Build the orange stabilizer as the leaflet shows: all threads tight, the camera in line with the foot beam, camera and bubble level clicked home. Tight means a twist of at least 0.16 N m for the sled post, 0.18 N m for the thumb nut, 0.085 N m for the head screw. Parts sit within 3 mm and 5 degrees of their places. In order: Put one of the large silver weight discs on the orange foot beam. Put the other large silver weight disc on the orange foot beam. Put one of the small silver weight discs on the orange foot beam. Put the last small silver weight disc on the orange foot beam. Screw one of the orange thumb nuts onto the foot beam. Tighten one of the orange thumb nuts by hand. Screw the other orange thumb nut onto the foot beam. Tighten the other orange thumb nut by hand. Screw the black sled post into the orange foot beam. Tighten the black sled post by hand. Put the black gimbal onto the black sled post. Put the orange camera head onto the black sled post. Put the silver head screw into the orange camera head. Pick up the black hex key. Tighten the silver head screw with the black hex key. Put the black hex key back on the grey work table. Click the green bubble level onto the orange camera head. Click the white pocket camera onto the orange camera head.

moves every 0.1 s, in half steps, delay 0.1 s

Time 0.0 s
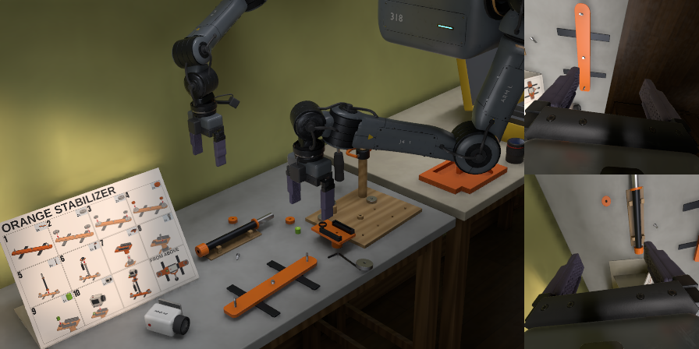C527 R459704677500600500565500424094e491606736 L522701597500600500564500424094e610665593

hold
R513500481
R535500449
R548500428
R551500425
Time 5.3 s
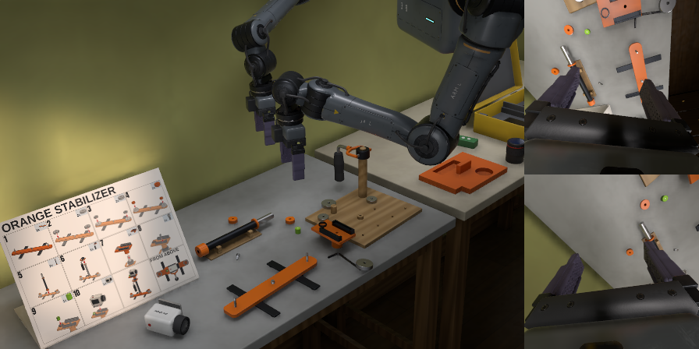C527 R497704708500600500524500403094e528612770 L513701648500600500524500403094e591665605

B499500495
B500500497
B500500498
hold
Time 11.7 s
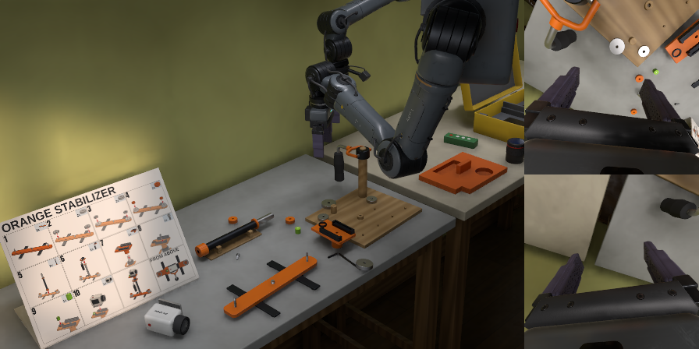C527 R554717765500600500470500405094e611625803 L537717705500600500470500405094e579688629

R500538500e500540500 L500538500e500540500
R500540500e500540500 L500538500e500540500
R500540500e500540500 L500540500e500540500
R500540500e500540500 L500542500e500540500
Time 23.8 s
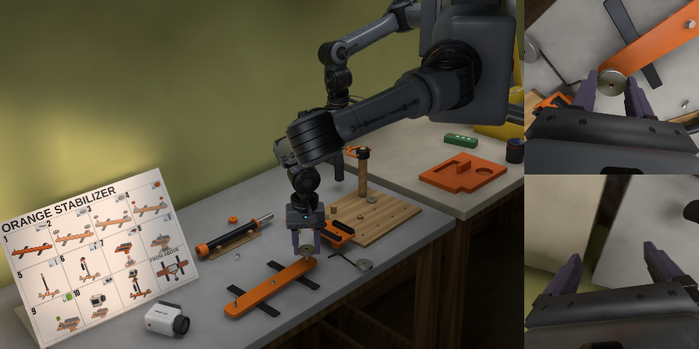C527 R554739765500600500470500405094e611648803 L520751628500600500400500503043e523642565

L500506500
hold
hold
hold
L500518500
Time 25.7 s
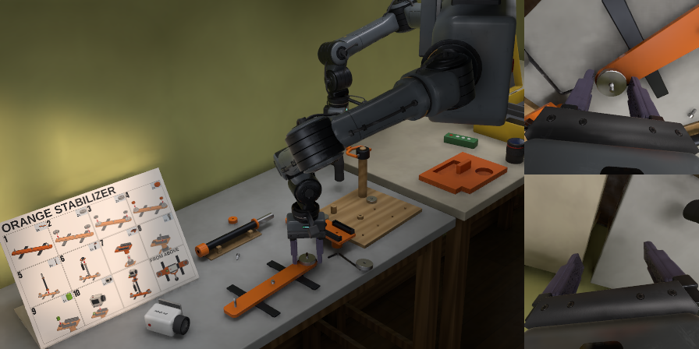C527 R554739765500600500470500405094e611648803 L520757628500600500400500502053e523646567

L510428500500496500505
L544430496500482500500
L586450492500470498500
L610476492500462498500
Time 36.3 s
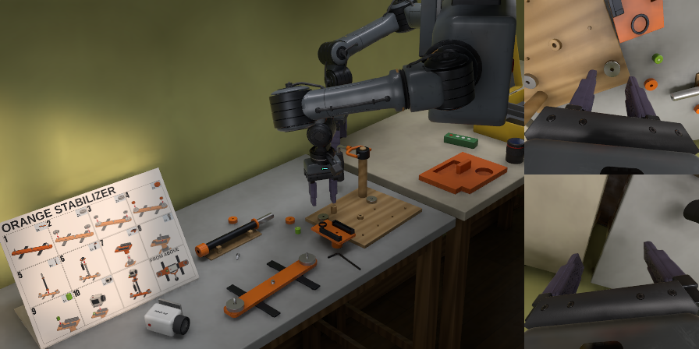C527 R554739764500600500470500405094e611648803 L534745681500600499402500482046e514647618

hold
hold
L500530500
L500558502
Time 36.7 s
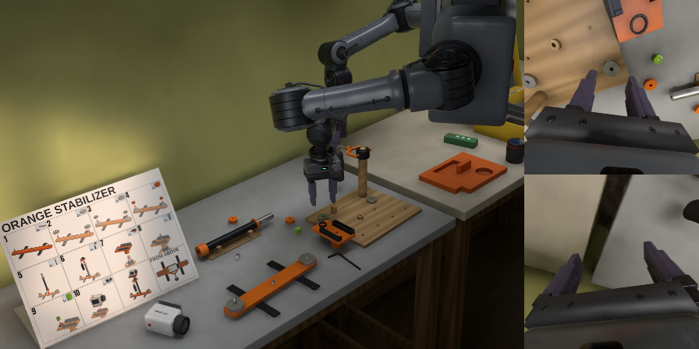C527 R554739765500600500470500405094e611648803 L534748681500600500402500482046e515649618

L500556502
L500540500
L498528498
L500518500
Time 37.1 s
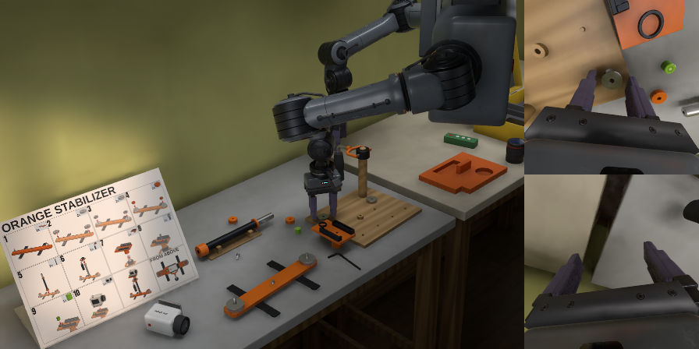C527 R554739765500600500470500405094e611648803 L534757682500600500402500482046e516655619

L500510500
hold
hold
L500498500502500500460
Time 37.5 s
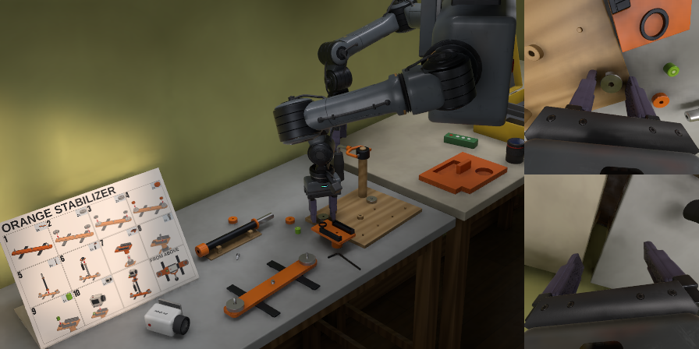C527 R554739765500600500470500405094e611648803 L534759682500600500402500482046e517656619

L500500500502500500460
L500500500500500500460
hold
hold
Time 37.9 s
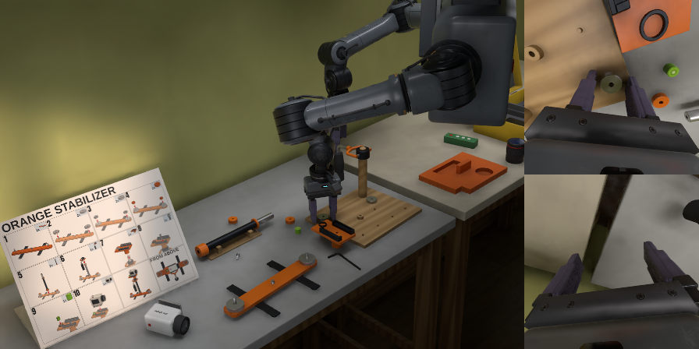C527 R554739765500600500470500405094e611648803 L534759682500600500402500482037e517656619

L500500500500500500462
hold
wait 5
L500474500e494480501
L499450496e489462494
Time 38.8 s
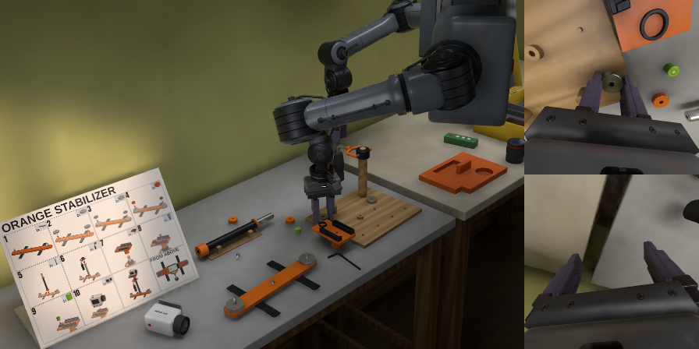C527 R554739765500600500470500405094e611648804 L535758682500600500402500482031e516654619

L491446471e488464468
L485454442e488468437
L481466418500498500500e492474416
L476474407500496500500e498476401
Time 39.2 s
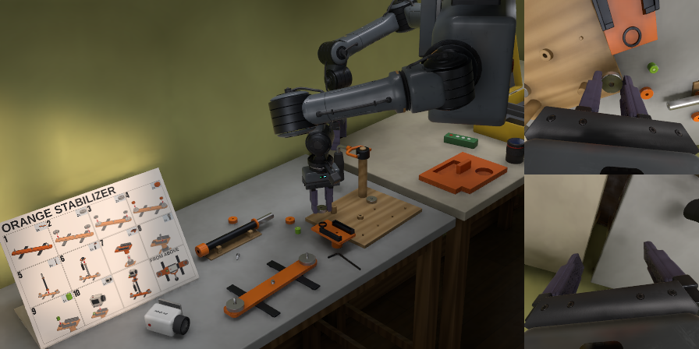C527 R554739765500600500470500405094e611648803 L531746670500600500402500482030e513646606

L473478401e505474397
L473480401498496500500e512474398
L475480401e520476399
L475478401500496500500e530474397
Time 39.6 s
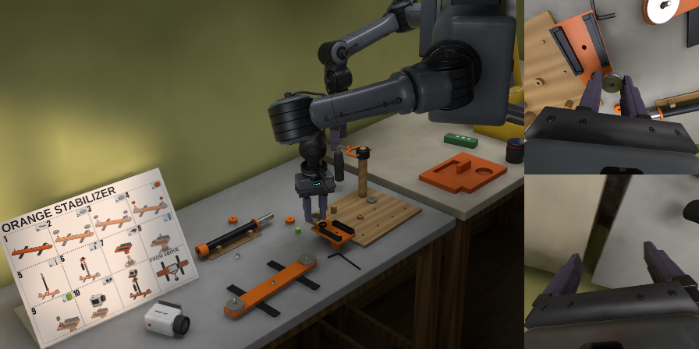C527 R554739765500600500470500405094e611648804 L526742651500600500402500479030e516641583

L474478403
L475484409500498498500
L484510436498498498500
L492530467
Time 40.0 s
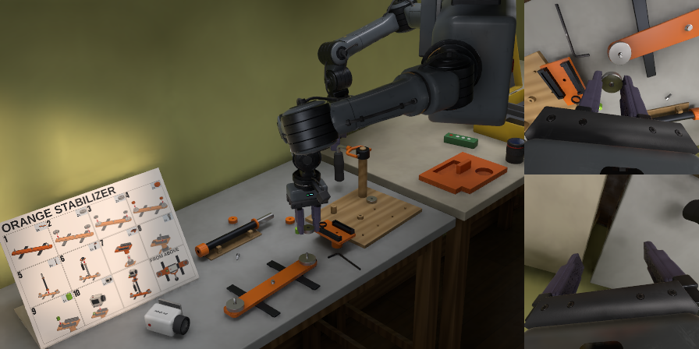C527 R554739764500600500470500405094e611648803 L520738630500600500403500477030e523638564

L498524490
L500508498
hold
hold
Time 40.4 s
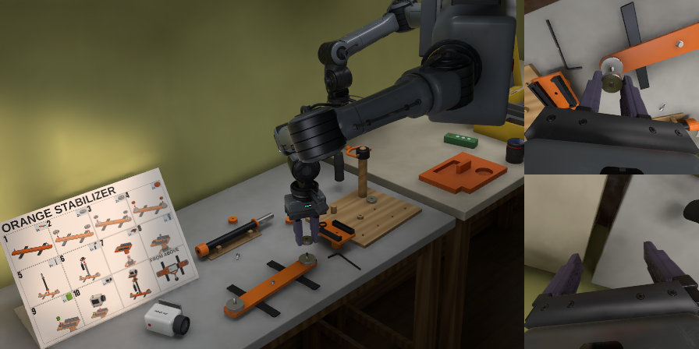C527 R554739765500600500470500405094e611648803 L520743628500600500403500477030e524639563

L498528502
L498552502
L502540502
L500516500
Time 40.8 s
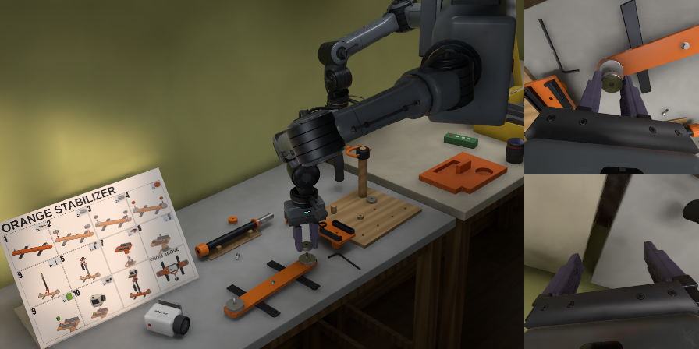C527 R554739765500600500470500405094e611648803 L520750628500600499403500477030e523643565

L498506500
L500506500e498498500
Le498496500
hold
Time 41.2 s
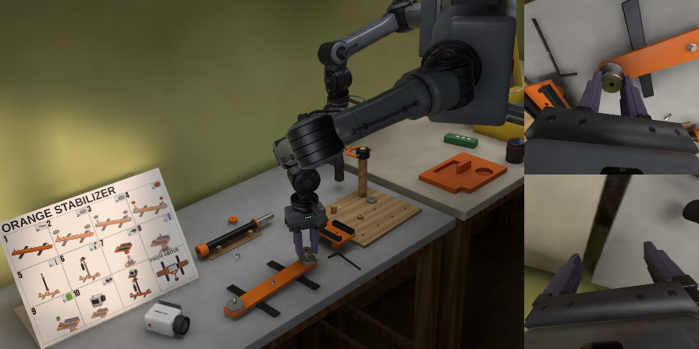C527 R554739765500600500470500405094e611648803 L520751628500600500403500477030e523644566

hold
L500510500
L500518500
L500516500
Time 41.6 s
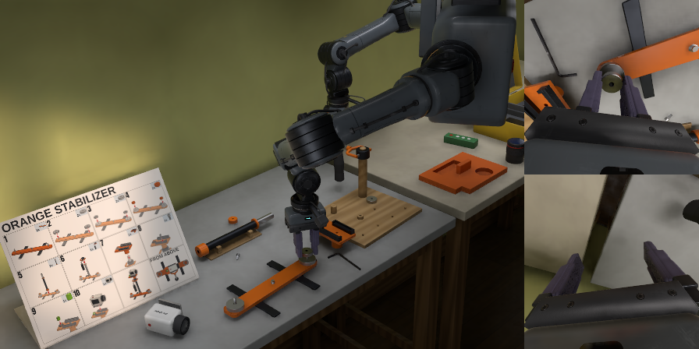C527 R554739765500600500470500405094e611648803 L520753628500600500403500477030e523645566

L500508500
L500504500
hold
hold
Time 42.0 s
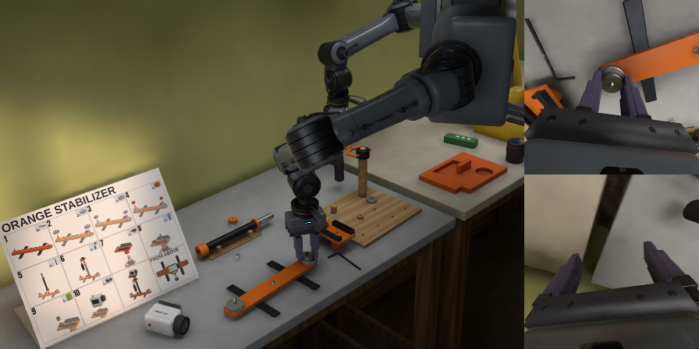C527 R554739765500600500470500405094e611648804 L520755628500600500403500477030e523645566

L500500500500500500510
hold
hold
hold
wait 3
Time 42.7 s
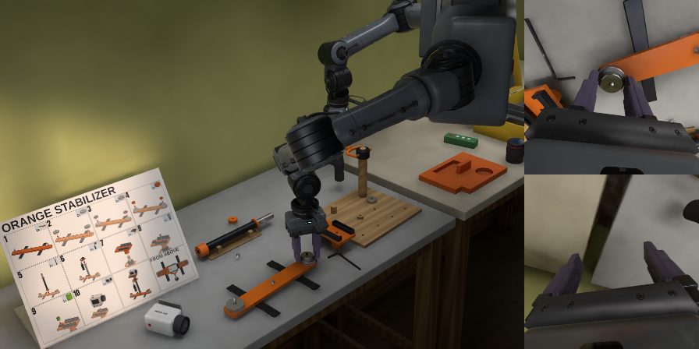C527 R554739765500600500470500405094e611648803 L520755628500600500403500477041e523645566

hold
L500464502
L506434509502500500505
L527440538508504500500e496474501
L552460570514510499500e487488519
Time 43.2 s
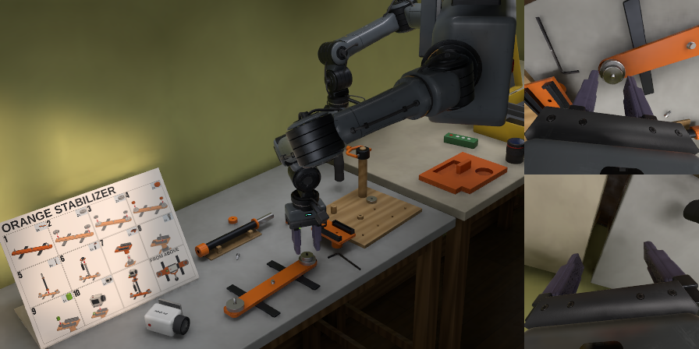C527 R554739765500600500470500405094e611648803 L521746630500600501403500477041e523641565

L563470588516512499500e481500530
L566474589518512499500e481506542
L566478589518512501500
L566480591518512501500
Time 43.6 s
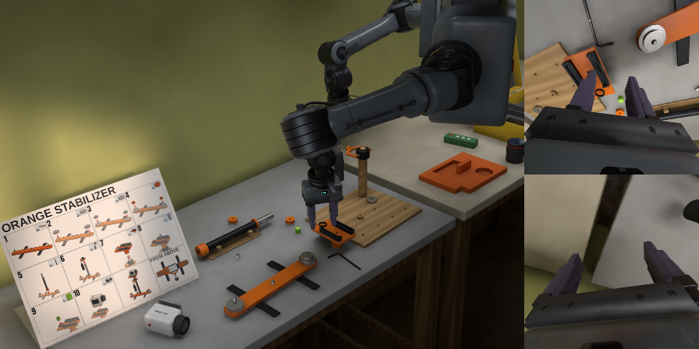C527 R554739765500600500470500405094e611648803 L535739649501599514401503486046e519642574

L566488591518512501500
L566500591518512501500
L566510591518512501500e489538571
L566516589521510502500e494540568
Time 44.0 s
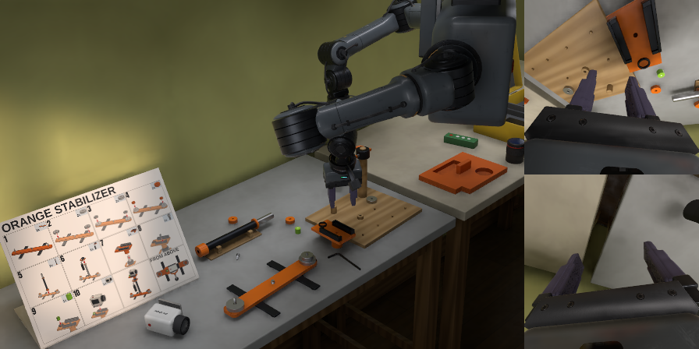C527 R554739765500600500470500405094e611648803 L550737669502596527400504496046e516649589

L565522588521510502500
L565526588519512503500
L565526588519512503500
L560524582517510503500e518552562
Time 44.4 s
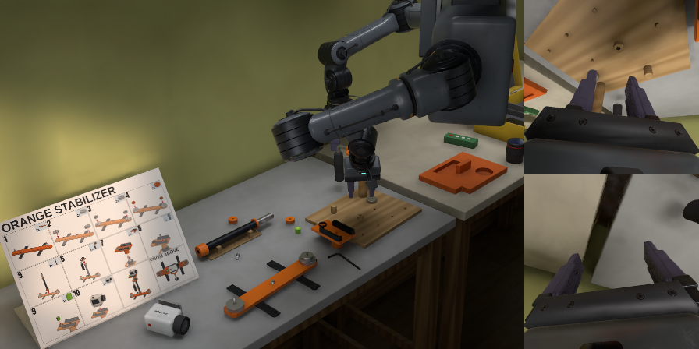C527 R554739765500600500470500405094e611648803 L565742689504591541400502505046e517661604

L535516548511506502500e511528539
L509506515
hold
hold
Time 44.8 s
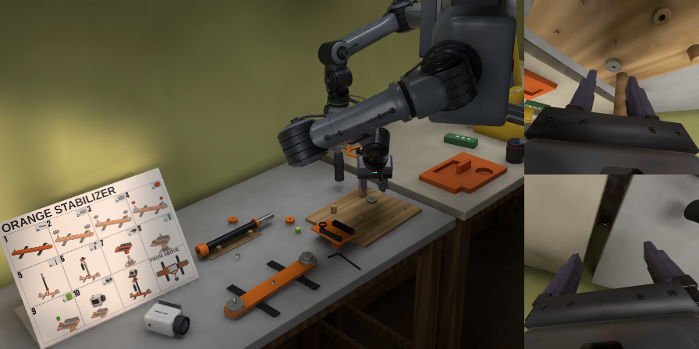C527 R554739765500600500470500405094e611648804 L572745698504588547400500509046e519665610

hold
hold
L499526516
L500550533
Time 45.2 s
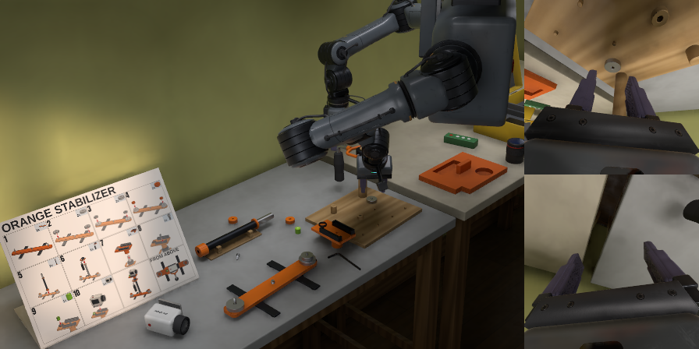C527 R554739764500600500470500405094e611648804 L571748699504588547400500509046e520667610

L504546532
L502534520
L500526512e507510513
L500518508
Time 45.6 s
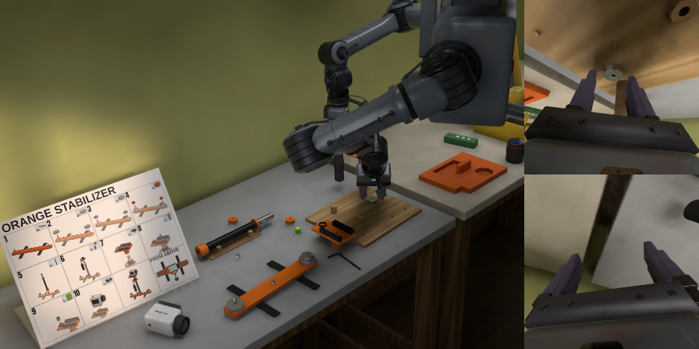C527 R554739765500600500470500405094e611648804 L572756704505588546400500509046e522672615

L499508506
hold
hold
L500502500500500500460
L500502500500500500460
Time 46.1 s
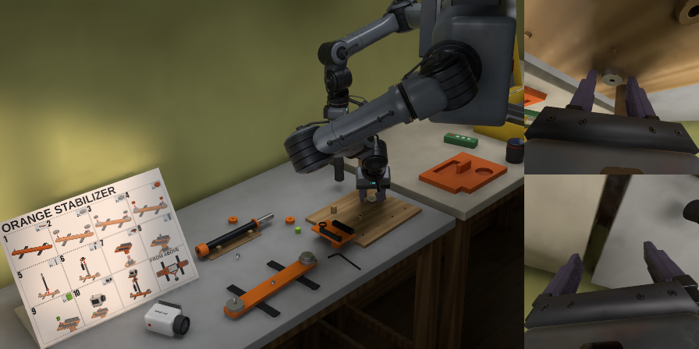C527 R554739765500600500470500405094e611648804 L572757705504588547400500509045e523672615

L500502500500500500460
L502502500500500500460
hold
hold
hold
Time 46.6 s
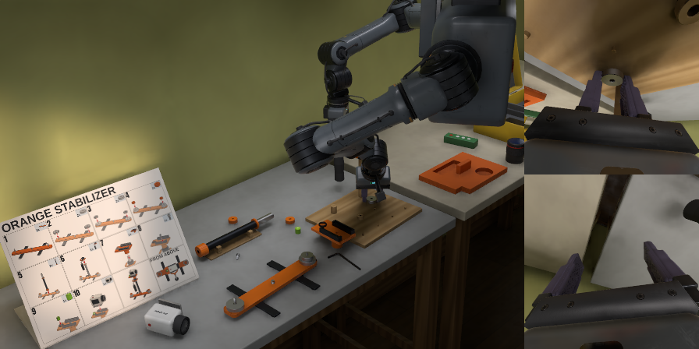C527 R554739765500600500470500405094e611648804 L572757705504588547400500509031e523672615

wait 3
L502476487
L497454472
L475452452e478460449
L455460433500502500500e479452420
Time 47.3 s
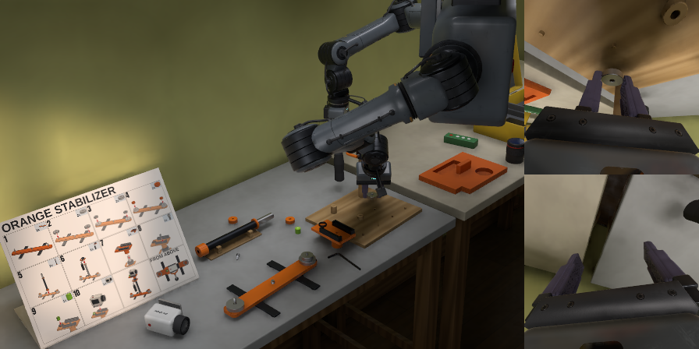C527 R554739765500600500470500405094e611648804 L570750699504588547400500509031e520667609

L441470422500504500500e485450399
L434478417500504500500e496452389
L431482415500504500500e507452387
L431482415500506500500e518452389
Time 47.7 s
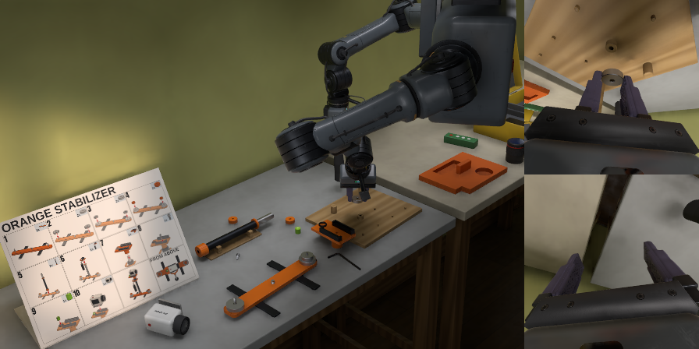C527 R554739765500600500470500405094e611648804 L555744681505588547401500512031e518656585

L429482416e527454395
L429482416500504500500e535456402
L429480416500504500500e540456409
L429480416500504500500e544460421
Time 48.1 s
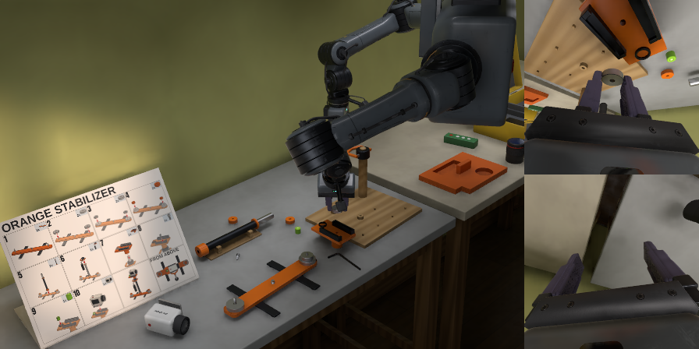C527 R554739765500600500470500405094e611648804 L539740662507588547401500515031e526646562

L429484416498504500500
L429486414498504500500
L429488414500504500500
L429492416500504498500
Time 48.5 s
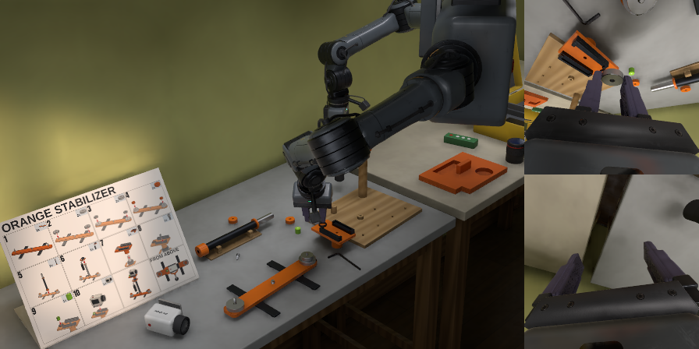C527 R554739765500600500470500405094e611648804 L521736640509588546402500519031e536639547

L429496416500504500500
L427498414500504500500e522486478
L429498414500504500500e514486485
L429498414498504500500e507488493
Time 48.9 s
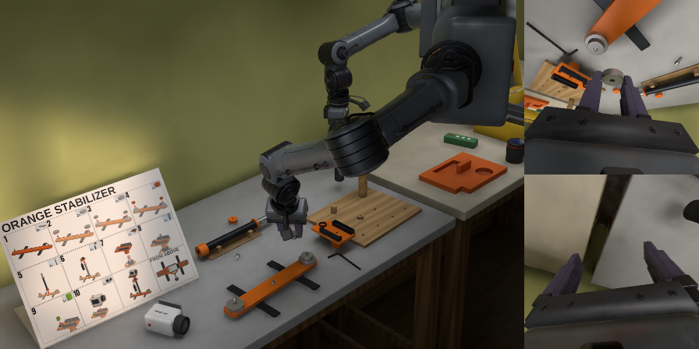C527 R554739765500600500470500405094e611648804 L507735624510588546402500522031e542636542

L429500414498504500500
L427502414500504500500
L429502416500504500500
L429500416500504500500
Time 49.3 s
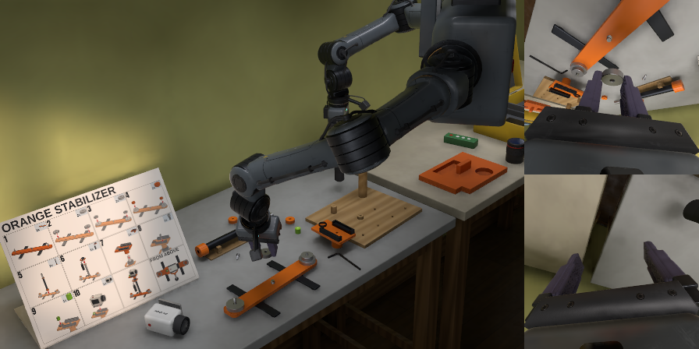C527 R554739765500600500470500405094e611648804 L489735602512588546403500525031e541635542

L429500416498504500500
L432504419498504500500
L451520444e466502537
L474538470500502500500
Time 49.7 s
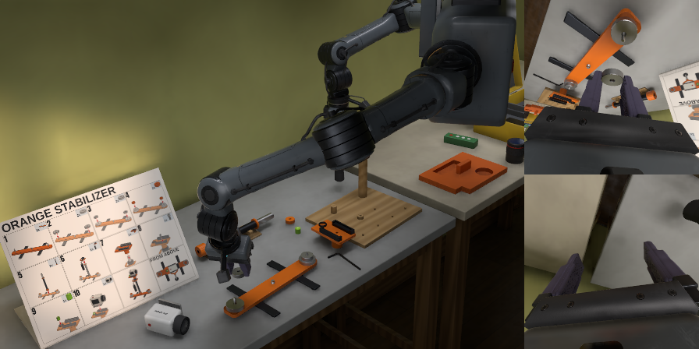C527 R554739764500600500470500405094e611648804 L476737588513588545404500528031e533636550

L490528488
L499510496
hold
hold
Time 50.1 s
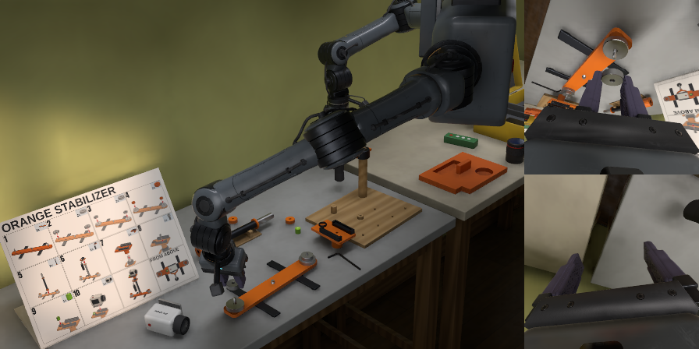C527 R554739765500600500470500405094e611648804 L475741586513588545404500528031e532637552

L500514500
L500530500
L500534502
L500530500
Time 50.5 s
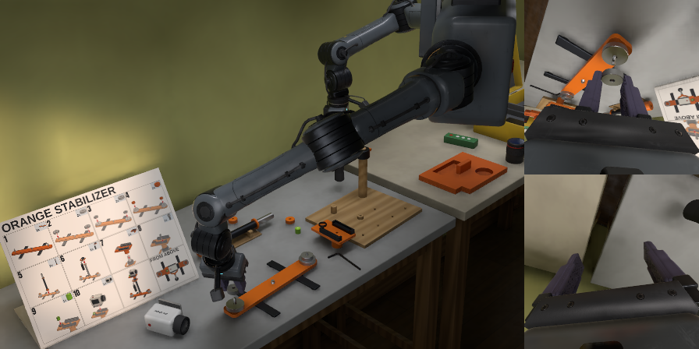C527 R554739765500600500470500405094e611648804 L475746586514588545404500528031e531640554

L500520500
L500512500
L500508498
L500506498
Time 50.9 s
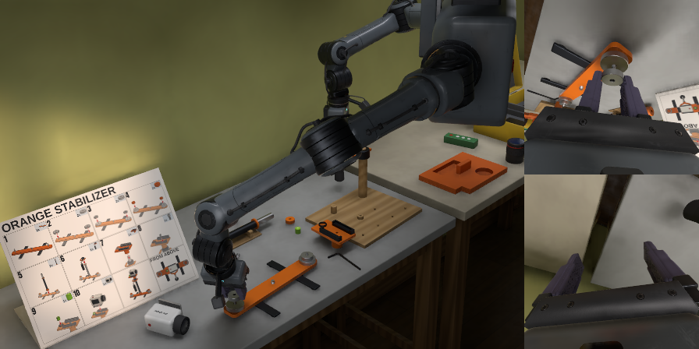C527 R554739765500600500470500405094e611648804 L475750586514588545404500528031e530642555

L500502500
hold
hold
hold
L500510500
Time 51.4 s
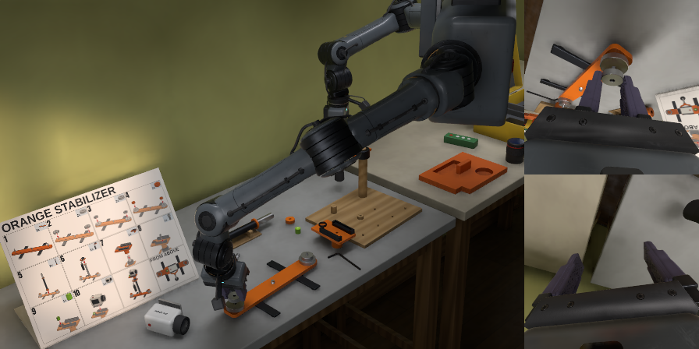C527 R554739765500600500470500405094e611648804 L475750586513588545404500528031e530643555

L500518500
L500516500
L500510500
hold
